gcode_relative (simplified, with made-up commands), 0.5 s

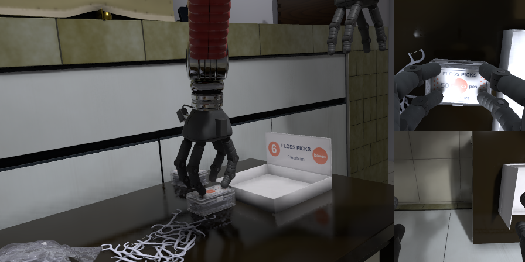R 511 13 295, 0 0 -100, 0 100 0, 126, tips 18 -74 147, 18 74 147, -18 74 147, -18 -74 147. L 604 399 53, 12 1 -99, 1 -100 0, 40, tips 18 28 147, 18 -28 146, -18 -26 148, -18 29 148. Camera 61 794 260, 81 -57 -15, -58 -81 -8

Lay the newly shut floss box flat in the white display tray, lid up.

T2 G91 G1 X-0.4 Y0.3 Z2.9 A-1.2 B1.9 C25.7 S74.0
T2 M100 (thumb) 0.0 13.6 0.0
T2 M100 (index) 0.0 -13.1 -0.6
T2 M100 (middle) 0.0 -13.4 -2.7
T2 M100 (ring) 0.0 10.8 -1.8
